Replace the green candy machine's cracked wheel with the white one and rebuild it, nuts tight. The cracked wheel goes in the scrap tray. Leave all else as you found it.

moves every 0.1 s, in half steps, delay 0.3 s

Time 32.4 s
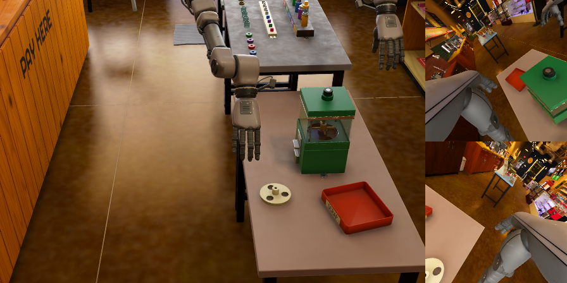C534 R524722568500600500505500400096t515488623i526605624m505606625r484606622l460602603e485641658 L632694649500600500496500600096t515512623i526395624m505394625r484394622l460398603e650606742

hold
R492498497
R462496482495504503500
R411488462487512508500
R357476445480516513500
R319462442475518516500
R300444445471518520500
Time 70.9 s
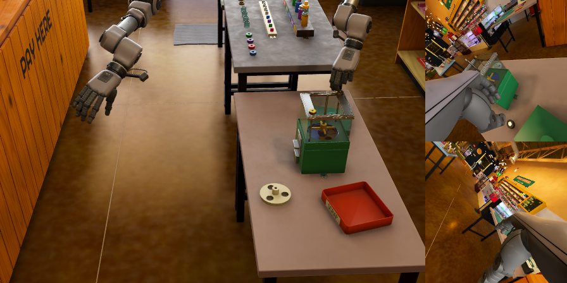C534 R407717600464590476466463413096t515488623i526605624m505606625r484606622l460602603e437669715 L608734676500600499562501578030t515476624i523430625m505431625r489460566l473463560e642627747

L498476475502554500500
L495468467502572500500
L492464458502584500500
L493464456502586500500
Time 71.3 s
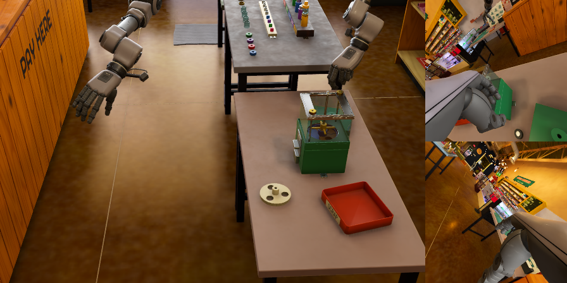C534 R407717600464590476466463413096t515488623i526605624m505606625r484606622l460602603e437669715 L608730672501600499585500552030t515476624i523430625m505431625r489460566l473462560e647618728

L494464450502586500500
L493464442502586500500
L491472440502580498500
L490488444502564498500
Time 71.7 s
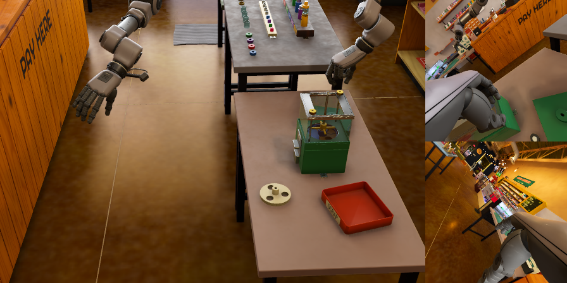C534 R407717600464590476466463413096t515488623i526605624m505606625r484606622l460602603e437669715 L606723664500600499600500501030t515476624i523430625m505431625r489460566l473462560e643627725

L492508458502544498500
L495530479502522498500
L499540496t500496500i500502500m500503500
L500532502t500495500i500504500m500504500
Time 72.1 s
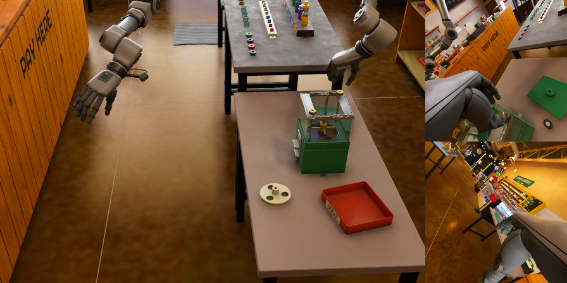C534 R407717600464590476466463413096t515488623i526605624m505606625r484606622l460602603e437669715 L605717652499600499584501446030t515476624i523430625m505431625r489460566l473462560e626651714

L500520500t500495500m500504500
Lt500496500i500504500m500504500
Lt500496500i500504500m500504500
Lt500501500i500504500m500504500
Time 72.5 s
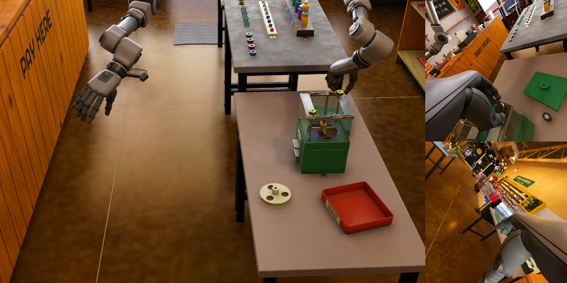C534 R407717600464590476466463413096t515488623i526605624m505606625r484606622l460602603e437669715 L604724649499600501579501438025t515473624i522432625m505433625r489460566l473462560e617659709

Li500504500m500499500
Lt501493498i500501499m500502499
Lt502481495i499507498m500508497r500500498l500500498
L500500500t502477493i499509497m500510496r500500497
Li499510497m500510496r500500497l500500497
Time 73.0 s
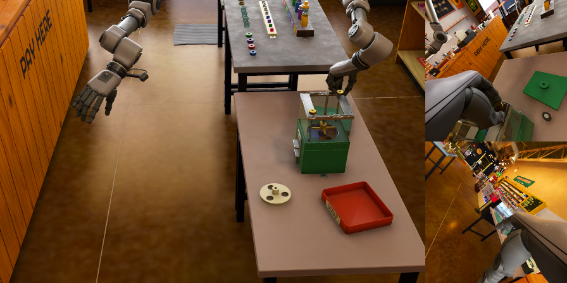C534 R407717600465590476466463413096t515488623i526605624m505606625r484606622l460602603e437669715 L604724649500600500579501438019t515471624i522437625m505437625r489460566l473462560e616660709

Li499511497m500510496r500500497
Lt502477491i499512496m500512495r500500497l500500498
Lr500500497l500500498
Lt503476491m500511495r500499497l500500498
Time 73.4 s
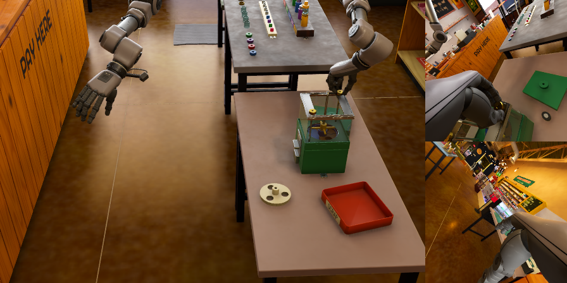C534 R407717600465590476466463413096t515488623i526605624m505606625r484606622l460602603e437669715 L604724649500600500579500438015t515468624i522438625m505438625r489460563l473462557e616660709

L500500500500496500500r500499497l500500498
L500500500500486500500
L498500502500472500500r500499498l500499498
L498500502500456500500
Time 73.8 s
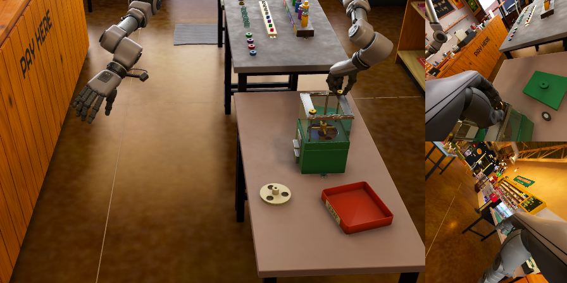C534 R407717600465590476466463413096t515488623i526605624m505606625r484606622l460602603e437669715 L604724649500600500579500439014t515468624i522438625m505438625r488459559l473462555e616660709

L498500502500438500500t503475491i499512496m500512495r500499499l500499498
L498502500500414500500t504472489i499513495m500513494r500499499l500499499
L498502500498400500500t504470488i499514495m500514494l500499499
L500500500498396500500l500499499
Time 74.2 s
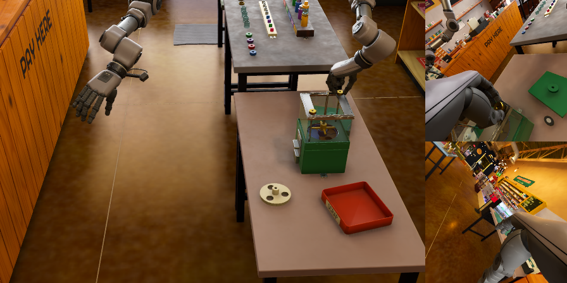C534 R407717600465590476466463413096t515488623i526605624m505606625r484606622l460602603e437669715 L604724649500600500592500461014t515468624i522438625m505439625r488458556l473462552e621656712

L500500500498400500500
L498502500498412502500
L498502500498422502500
L498502498498424500500
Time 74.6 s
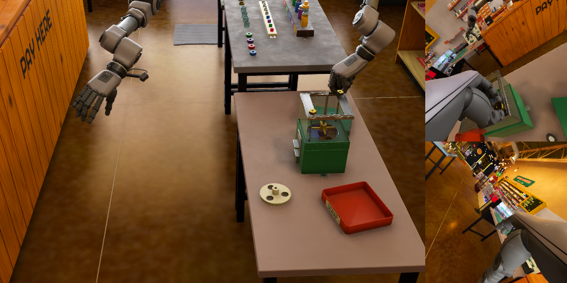C534 R407717600465590476466463413096t515488623i526605624m505606625r484606622l460602603e437669715 L604724649501600501595499533014t515467624i522438625m505438625r488457556l472460551e635642725

L498500498498422500500
L498500498498420500500
L498502498498412500500
L498502498498404498500
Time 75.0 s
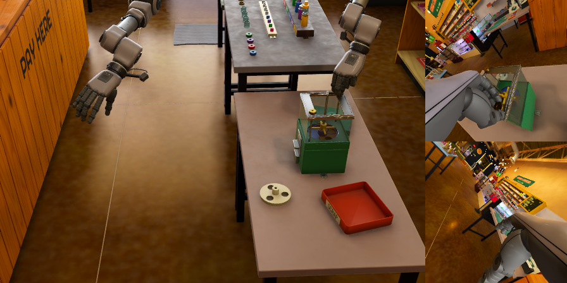C534 R407717600465590476466463413096t515488623i526605624m505606625r484606622l460602603e437669715 L604724649500600501560499580014t515468624i522438625m505439625r488457556l472460551e638637735

L499502496498398498500
L501502496498396498500
L501500496498394498500
L501500496500394498500
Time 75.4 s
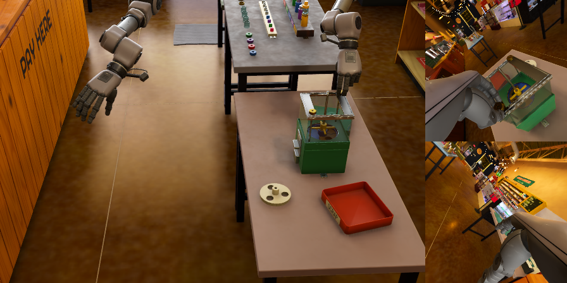C534 R407717600465590476466463413096t515488623i526605624m505606625r484606622l460602603e437669715 L604724649499600501497499600014t515468624i522438625m505439625r488457556l472460551e627651748

L503502496500396498500
L503502496501402496500t503477491i499511496m500511495
L500500498501430496500t501492498i500503499m500503499
L500500498500464498500t500499500i500499500m500499500
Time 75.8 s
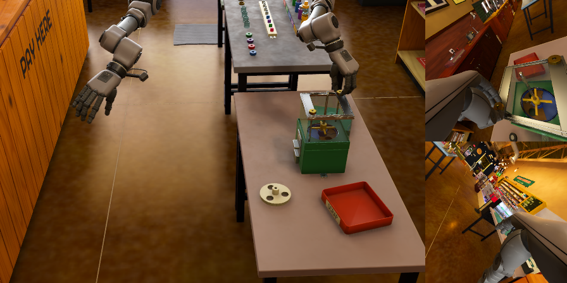C534 R407717600464590476466463413096t515488623i526605624m505606625r484606622l460602603e437669715 L604724649499600500428499569014t514468624i522439625m505439625r488457556l472460551e602670749

L500500498502486498500t501500500i500499500
Lt501500500i500499500m500499500
Li500499500m500499500
L500502500500500500500t501502499i500496500m500497500
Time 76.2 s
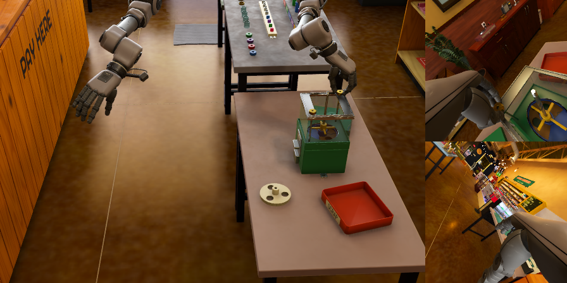C534 R407717600465590476466463413096t515488623i526605624m505606625r484606622l460602603e437669715 L604724649500600499405500532017t514470625i522438625m505438625r488457556l472460551e588677740

Lt501506499i501493500m500493500r500501503l500501502
L500500500t501508499i501493500m500492500r500501505l501502505
Lt500505500m500495500r500501505l501502506
Lm500499500r500501506l500501505
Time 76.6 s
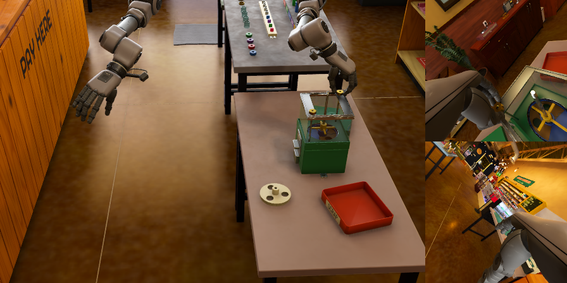C534 R407717600465590476466463413096t515488623i526605624m505606625r484606622l460602603e437669715 L604725648500600500405500531022t514472624i522435625m505435625r488457556l472460551e587678738

L502500500r500501505l500500504
L510500500t500499500r500501504
L517500497
L514500486
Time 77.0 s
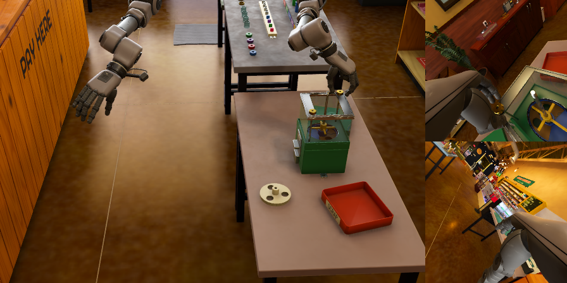C534 R407717600465590476466463413096t515488623i526605624m505606625r484606622l460602603e437669715 L604724648500600500405500531034t515478624i523429625m505429625r489459564l473462558e587678738

L508500477
L512498476
L521498483t501496500
L526500492t501495500
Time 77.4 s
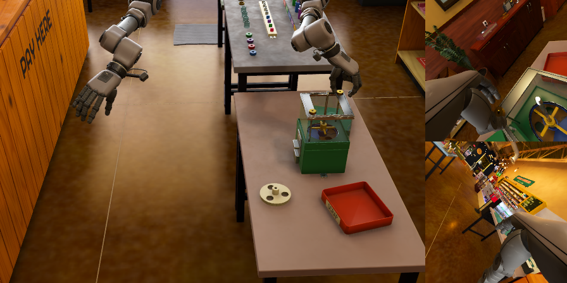C534 R407717600465590476466463413096t515488623i526605624m505606625r484606622l460602603e437669715 L606725647500600500405500531036t514481624i523429625m505429625r489460566l473462559e590677737

L526500500t499494500
L524500512t498495500
L519500521
L510500528t495499499
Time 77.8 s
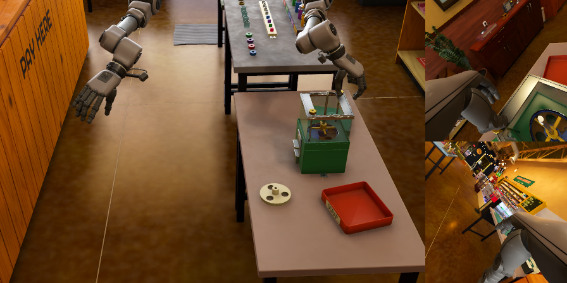C534 R407717600465590476466463413096t515488623i526605624m505606625r484606622l460602603e437669715 L610724643500600500405500531034t517478625i523429625m505429625r489460566l473462559e592676733

L500500528t496502500
L488502522
L481502517t498505500
L476502510t500506500
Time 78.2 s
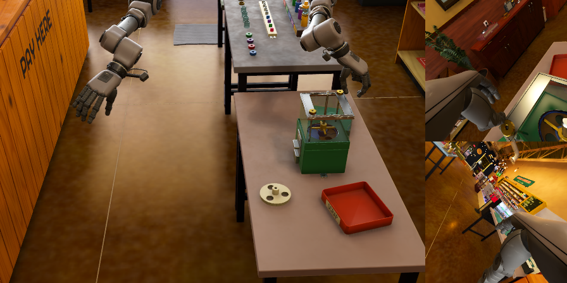C534 R407717600465590476466463413096t515488623i526605624m505606625r484606622l460602603e437669715 L613724647500600500405500531028t515472624i523429625m505429625r489460566l473462559e597674737

L474500500t501507501
L476498488t502506501
L481498479t503504501
L492500470t504501500
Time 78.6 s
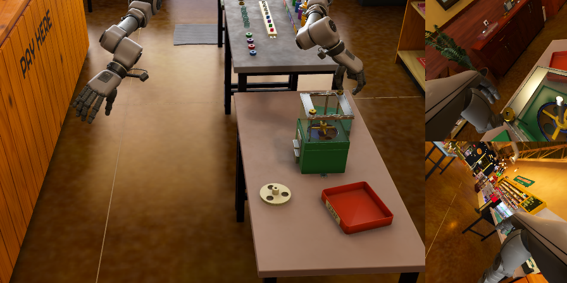C534 R407717600465590476466463413096t515488623i526605624m505606625r484606622l460602603e437669715 L610725651500600500405500531031t512475624i523429625m505429625r489460566l473462559e595675741

L505500468t503499500
L520498475t502497500
L530500486t501495500
L532500505t500494500
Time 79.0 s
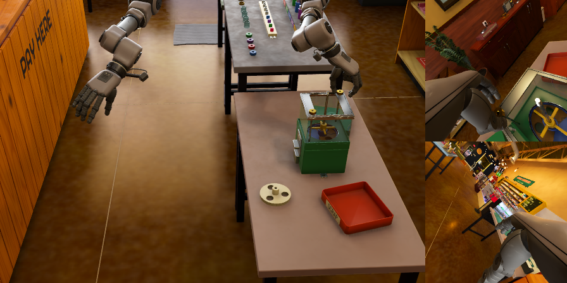C534 R407717600464590476466463413096t515488623i526605624m505606625r484606622l460602603e437669715 L606724646500600500405500531038t515482625i523429625m505429625r489460566l473462559e590677737

L527500520t499494499
L515500535t496496499
L498502538t494500499
L479504529t495503500
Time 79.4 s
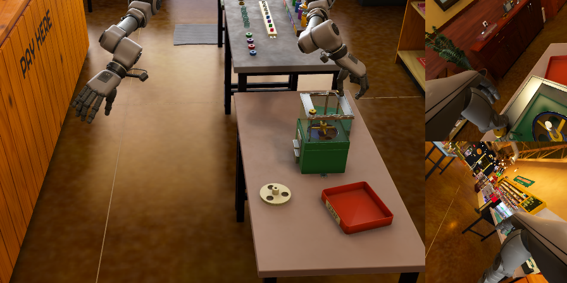C534 R407717600465590476466463413096t515488623i526605624m505606625r484606622l460602603e437669715 L612724644500600500405500531033t520477625i523429625m505429625r489460566l473462559e594676734

L467502515t497506501
L466500497t499508502
L469500481t501509502
L485500467t504505501
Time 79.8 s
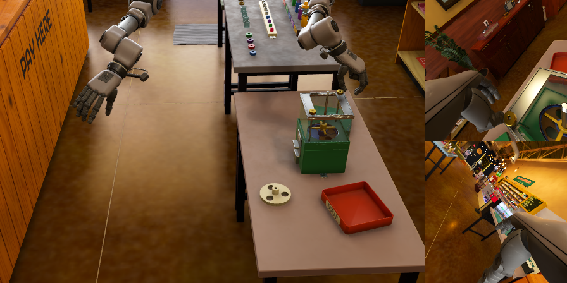C534 R408718600465590476466463413096t515488623i526605624m505606625r484606622l460602603e437669715 L611724650501600500405500531026t513470623i523429625m505429625r489460566l473462559e597674740

L502498464
L520498473t504498500
L530500486
L532500505t501495499
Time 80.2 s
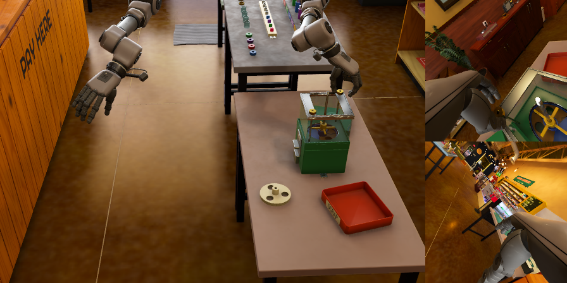C534 R407717600464590476466463413096t515488623i526605624m505606625r484606622l460602603e437669715 L606724646500600500405500531038t513482625i523429625m505429625r489460566l473462559e590677737

L527500520t499495499
L513502534t497497499
L498502538t495501500
L479504529
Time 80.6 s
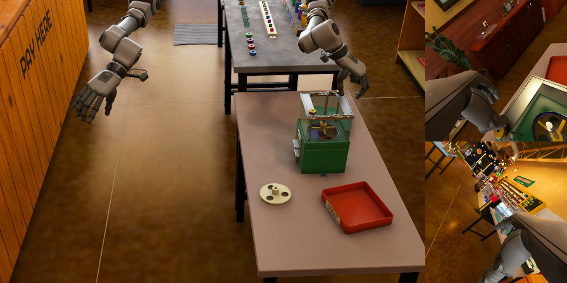C534 R407717600465590476466463413096t515488623i526605624m505606625r484606622l460602603e437669715 L612724644500600500405500531033t519477624i523429625m505429625r489460566l473462559e594675734

L467502515t498506501
L464502496t500506502
L469500481t502506502
L485498469
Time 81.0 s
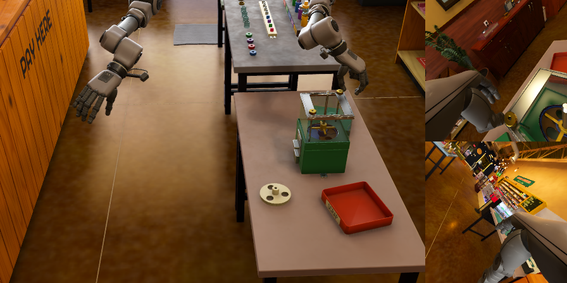C534 R408718600465590476466463413096t515488623i526605624m505606625r484606622l460602603e437669715 L611724650501600500405500531029t513473623i523429625m505429625r489460566l473462559e597674740

L503500466t504499500
L520500475t502497499
L530500488t501496499
L532500505t500496499
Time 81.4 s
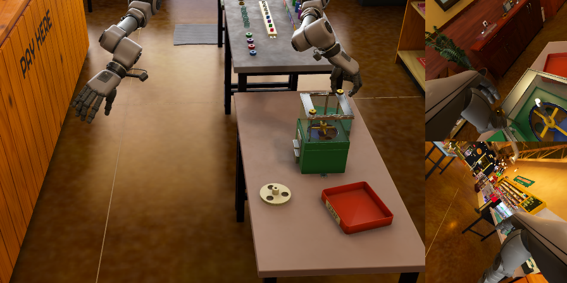C534 R407717600464590476466463413096t515488623i526605624m505606625r484606622l460602603e437669715 L606724646500600500405500531037t514482625i523429625m505429625r489460566l473462559e590677737

L527500520t499497500
L511502534t497499500
L494502536t497502500
L480502527t497505500
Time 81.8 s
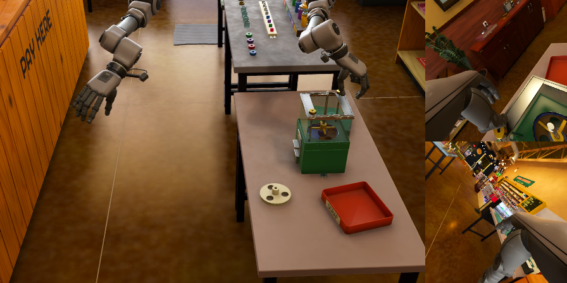C534 R407717600465590476466463413096t515488623i526605624m505606625r484606622l460602603e437669715 L612724644500600500405500531032t518476624i523429625m505429625r489460566l473462559e595675734

L467502515t498506501
L464500496t500507501
L469500479
L487500468t503502501
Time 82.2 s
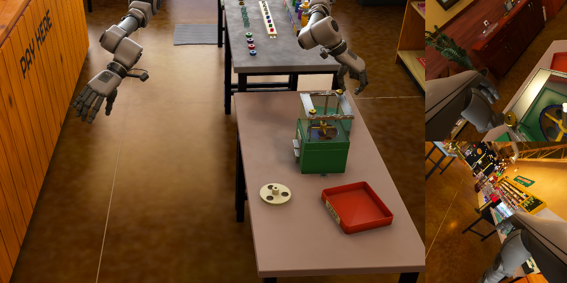C534 R407718600465590476466463413096t515488623i526605624m505606625r484606622l460602603e437669715 L610724651501600500405500531031t513475624i523429625m505429625r489460566l473462559e595675740

L503498466t503499500
L520498475t502497500
L530500488t501496500
L532500505t500496500
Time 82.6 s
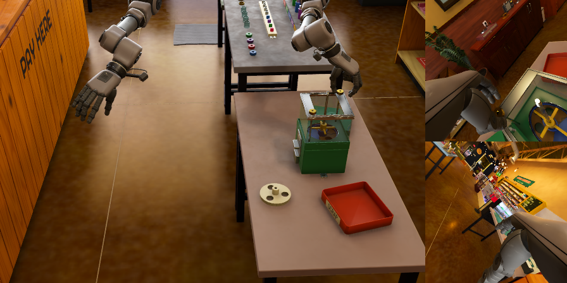C534 R407717600464590476466463413096t515488623i526605624m505606625r484606622l460602603e437669715 L607724645500600500405500531038t515482625i523429625m505429625r489460566l473462559e590677735

L527500520t498497499
L513502534t496499499
L496502536
L480502527t497504501
